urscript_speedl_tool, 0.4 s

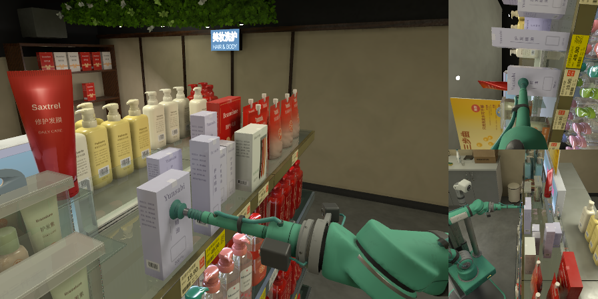R -82 243 451, -89 0 45, 10 97 21, 40. Camera 1652, 0 30 95, 100 1 0

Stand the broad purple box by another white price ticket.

speedl(in_tool([0.003, 0.000, -0.003, 0.00, 0.00, 0.00]), a=5)
rq_move(0)
